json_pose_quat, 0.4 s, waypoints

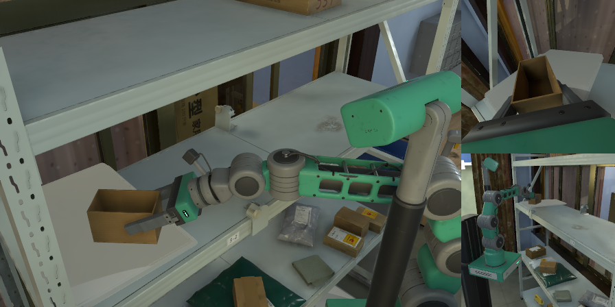R 102 650 1367, 5 90 -43, 100 -5 0, 78. Camera -624 445 1981, 85 0 -53, 0 -100 0
{"arm": {"position": [0.102, 0.650, 1.367], "rotation": [0.367, -0.613, -0.582, -0.388], "gripper": 0.078}}

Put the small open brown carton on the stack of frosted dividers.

{"arm": {"position": [0.102, 0.649, 1.357], "rotation": [0.367, -0.613, -0.582, -0.387], "gripper": 0.100}}
